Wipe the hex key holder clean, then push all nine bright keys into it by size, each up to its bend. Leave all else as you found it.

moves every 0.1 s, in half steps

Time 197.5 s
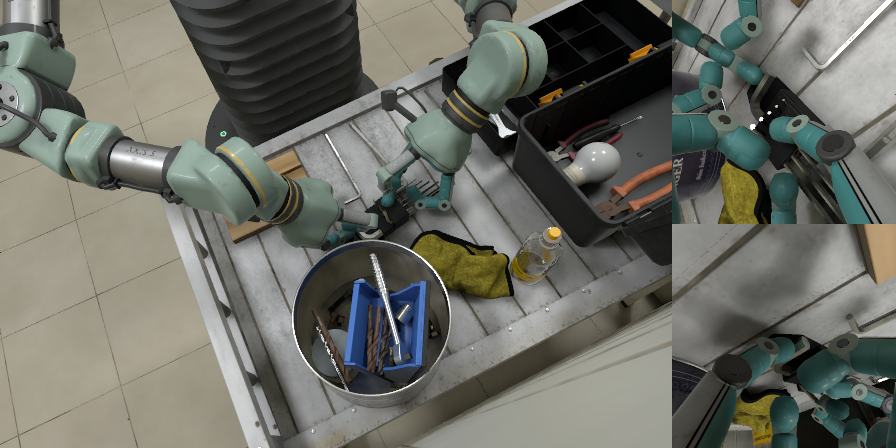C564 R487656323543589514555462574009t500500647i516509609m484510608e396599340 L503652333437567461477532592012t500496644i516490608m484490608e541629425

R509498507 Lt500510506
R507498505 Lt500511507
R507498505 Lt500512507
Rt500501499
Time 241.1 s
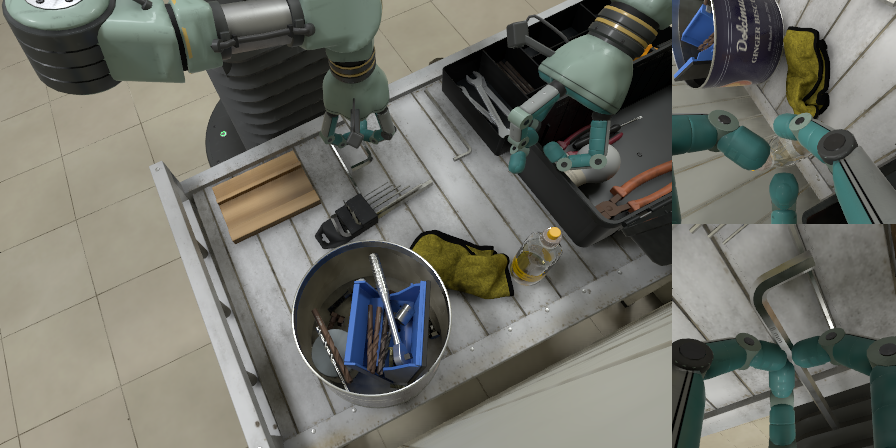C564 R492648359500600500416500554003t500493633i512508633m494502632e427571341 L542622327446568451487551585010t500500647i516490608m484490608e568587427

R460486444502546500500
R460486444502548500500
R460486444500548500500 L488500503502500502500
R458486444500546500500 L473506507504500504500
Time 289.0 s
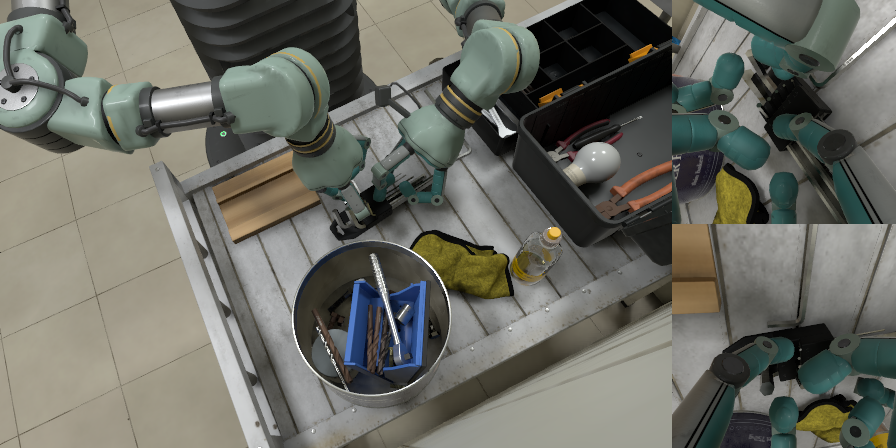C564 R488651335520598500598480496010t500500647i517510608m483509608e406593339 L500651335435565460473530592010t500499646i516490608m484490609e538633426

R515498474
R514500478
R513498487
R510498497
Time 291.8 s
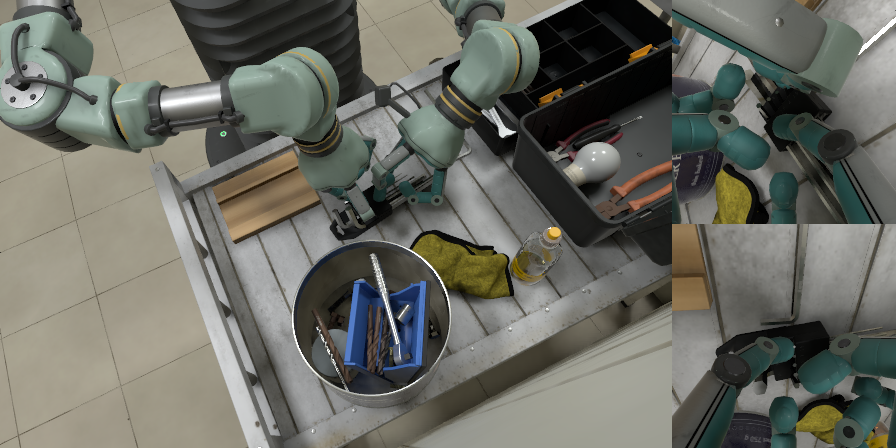C564 R490652336519598500598481495010t500500647i517510608m483509608e409593339 L500651335435565460473529592010t500499646i516490608m484490609e538633426

R488486497
R488474499e491478493
R488462501500496500500
R486460501498490498500 Lt500520509
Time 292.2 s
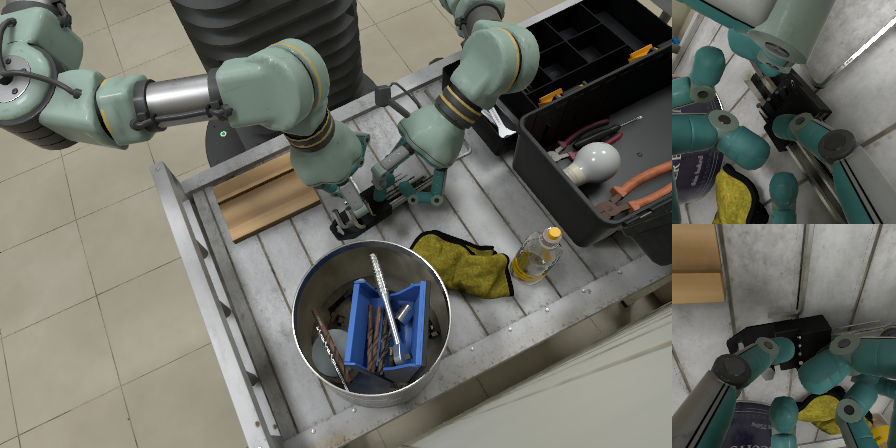C564 R488647335520598500598480497010t500500647i517510608m483509608e406590338 L500651335435565460473529592010t500499646i516490608m484490609e538633426

R485470495495478494500
R485484487493468493500
R486494479493462491500
R486498479493458491500
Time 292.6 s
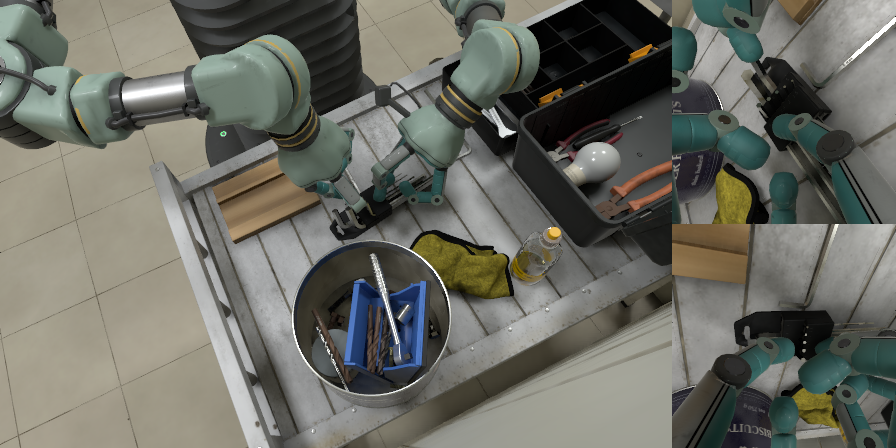C564 R485644333524597500596476516010t500500647i517510608m483509608e402587337 L500651335435565460473530592010t500499646i516490608m484490609e538633426

R486498477493458489500
R486498479493458489500
R486498479493458489500
R486498479493458491500
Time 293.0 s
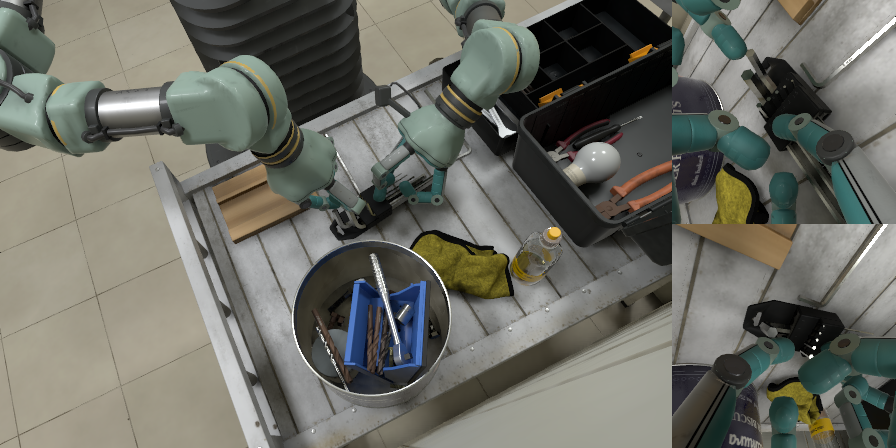C564 R483644329530595503587471541010t500500647i517510608m483509608e396588337 L500651335435565460473530592010t500499646i516490608m484490609e538633426

R486498479491458491500
R486500479491460489500 Lt500521508
R486502479493460489500
R488506481493464491500
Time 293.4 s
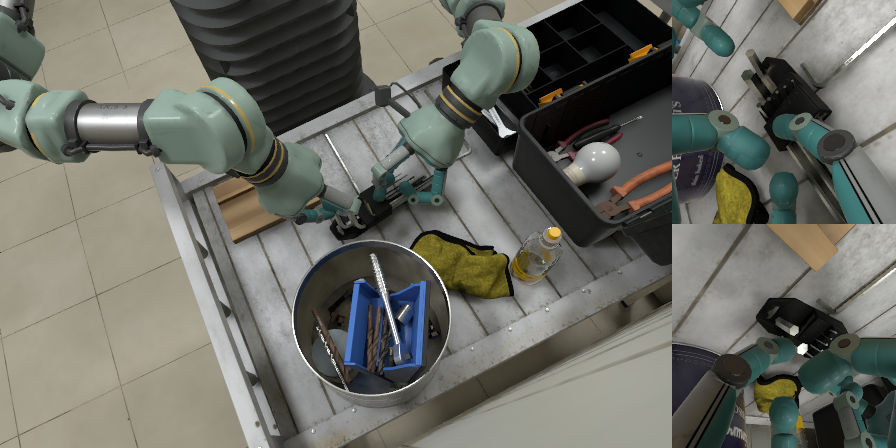C564 R481645326535593507572469562010t500500647i517510608m483509608e392588337 L500651335435565460473530592010t500499646i516490608m484490609e538633426

R493520489495474494500
R495536494498486496500
R498544498
R500538500
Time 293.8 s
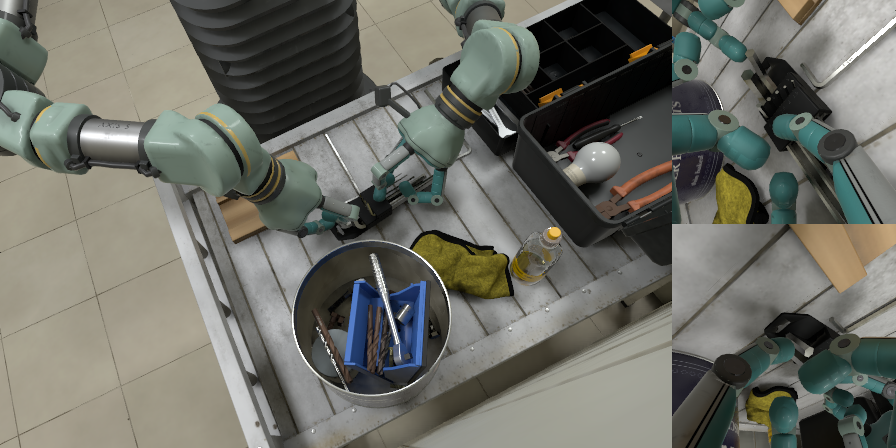C564 R480651324536593508565468569010t500500647i517510608m483509608e391591338 L500651335435565460473529592010t500499646i516490608m484490609e538633426

R500522502
R500510502
hold
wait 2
R502500500
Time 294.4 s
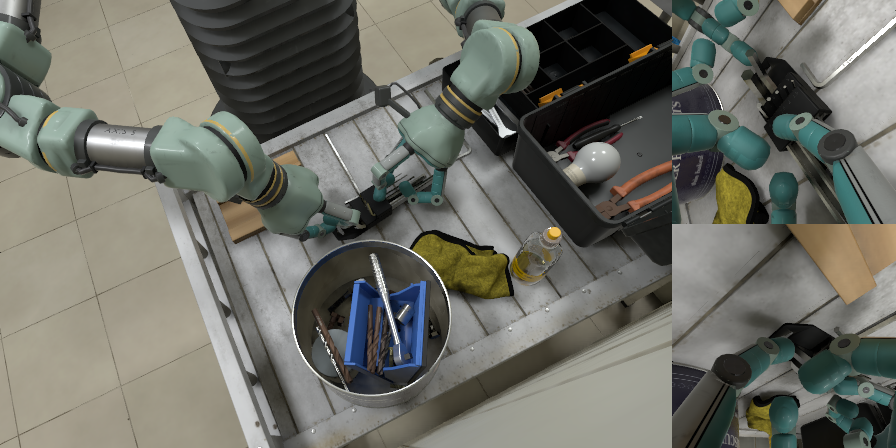C564 R480653324536593508565468569010t500500647i517510608m483509608e391593338 L500651335435565460473529592010t500499646i516490608m484490609e538633426

R504502502
R504504502
R504504502
R506502501
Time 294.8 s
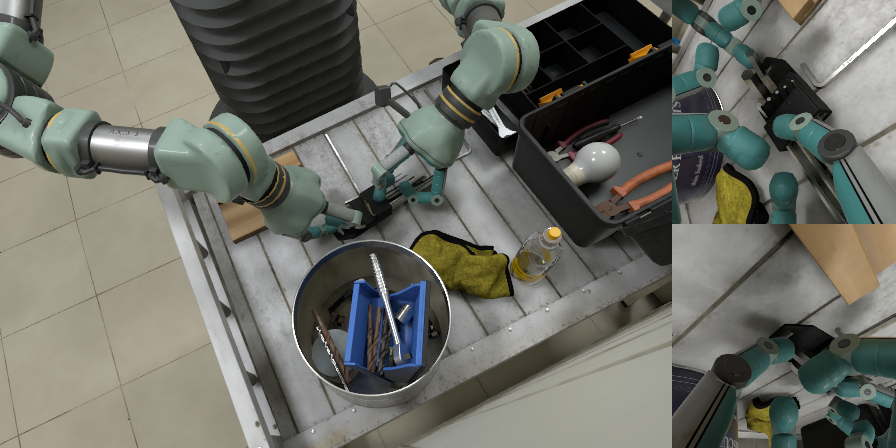C564 R481654324536593508565468569010t500500647i517510608m483509608e392593338 L500651335435565460473529592010t500499646i516490608m484490609e538633426

R506500503
R509500507
R509500507 Lt500520508
R511498509
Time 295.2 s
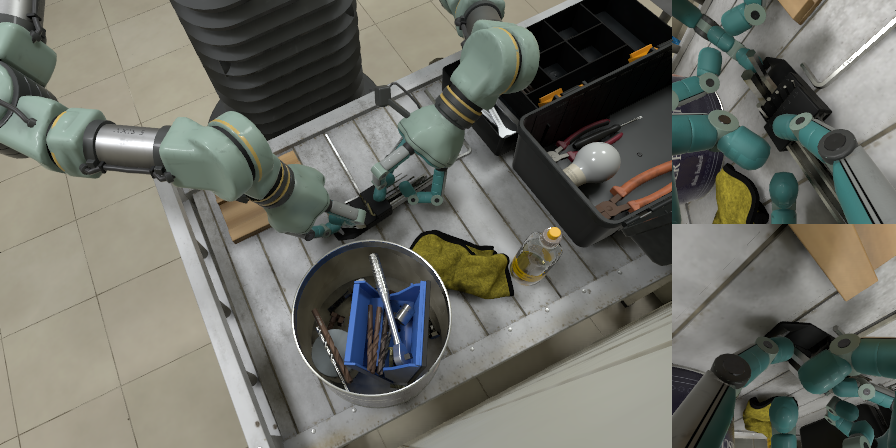C564 R482654325536593508565468569010t500500647i517510608m483509608e393593338 L500651335435565460473529592010t500499646i516490608m484490609e538633426

R511498507
hold
R504500504t500501499
hold
hold
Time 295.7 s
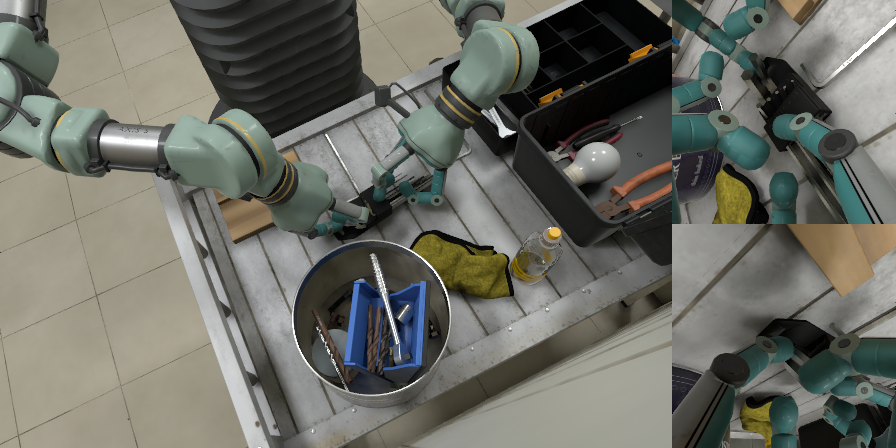C564 R483654326536593508565468569010t500499647i517510608m483509608e394593338 L500651335435565460473529592010t500499646i516490608m484490609e538633426

R504498504t500502499
R507498505
R511498509
R513498511
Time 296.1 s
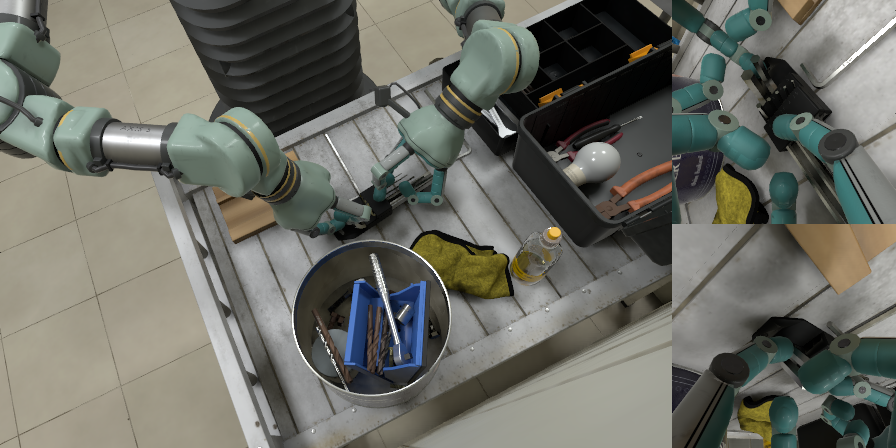C564 R484654326536593508565468569010t500499647i517510608m483509608e394593338 L500651335435565460473529592010t500499646i516490608m484490609e538633426

R515500511 Lt500519509
R515500511t500503499
R513500509
R511498507 Lt500520509
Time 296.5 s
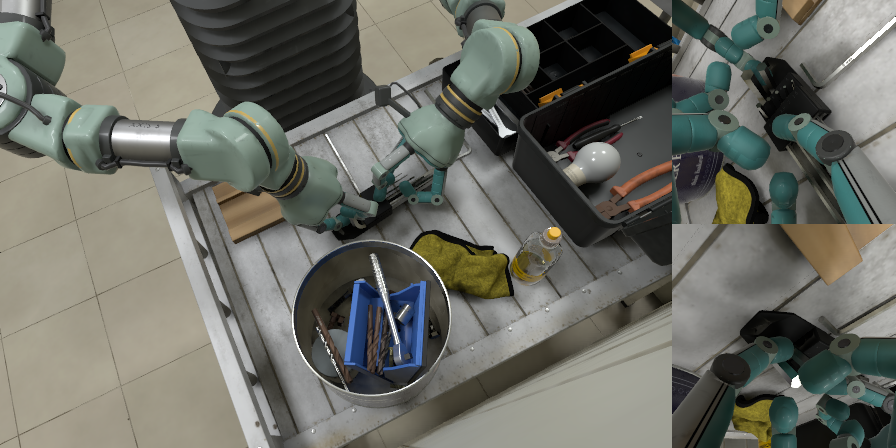C564 R486654328536593508565468569010t500499647i517510608m483509608e396594338 L500651335435565460473529592010t500499646i516490608m484490609e538633426

Rt500503498
hold
Lt500521508
Rt500504498 Lt500522508
hold
Rt500505498
R500498502
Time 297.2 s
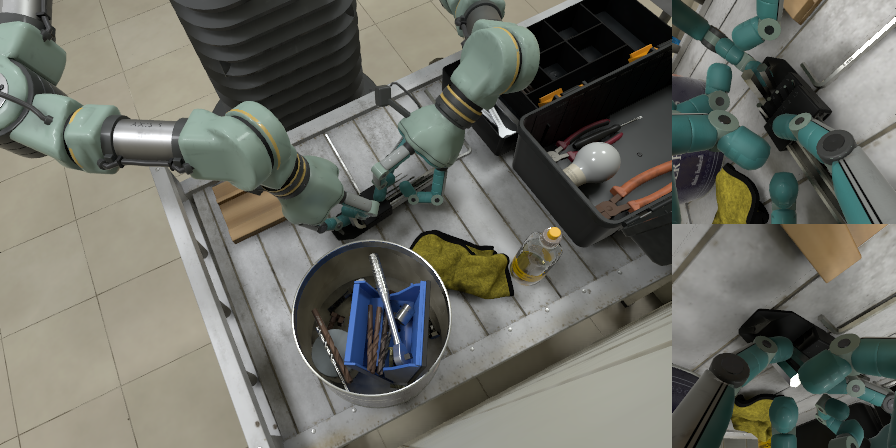C564 R486654328536593508565468569010t500499647i517510608m483509608e397594338 L500651335435565460473530592010t500499646i516490608m484490609e538633426

R494494499498498502500
R487486493497494506500t500505497
R481478490495488513500
R476470486494482519500
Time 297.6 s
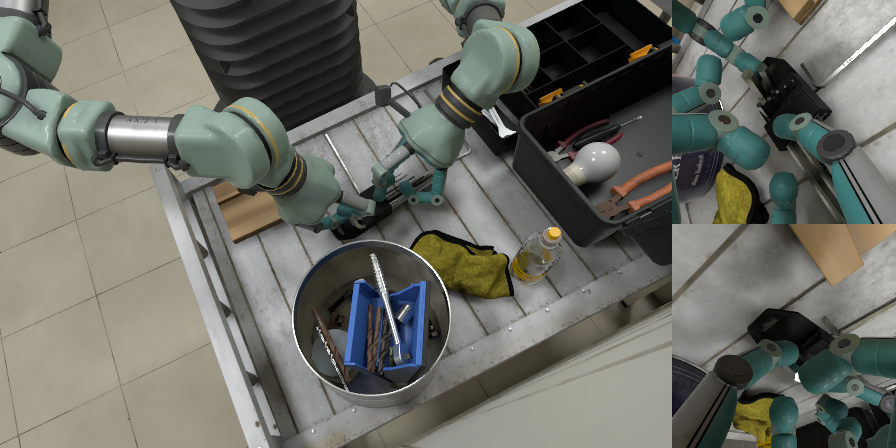C564 R484652327532595508563473572012t500504645i517510608m483509608e397591338 L500651335435565460473530592010t500499646i516490608m484490609e538633426

R474466485490478525500t500498501
R474464485489474527500t500497502
R475464487489474529500t500497502
R475464487489474529500t500498501
